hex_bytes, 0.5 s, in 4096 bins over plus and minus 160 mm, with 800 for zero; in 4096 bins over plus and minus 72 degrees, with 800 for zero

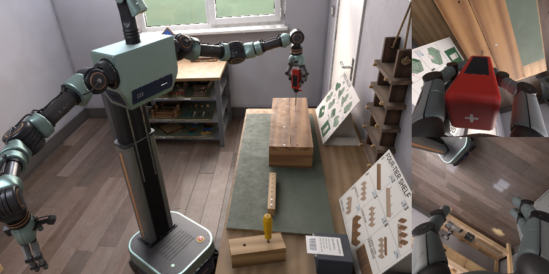R -565 713 657, -10 96 26, 32 28 -91, 112, tips 0 -65 146, 12 65 147, -12 64 147. L 421 668 1635, 3 100 -6, -75 6 66, 35, tips 0 25 144, 12 -28 146, -12 -28 147. Base. Camera 1784, -5 51 86, 100 10 0

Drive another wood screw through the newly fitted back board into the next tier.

8008008008008008001BD8008008008008008008008008007F380C891800800800D73800800800800800800800800800800800800
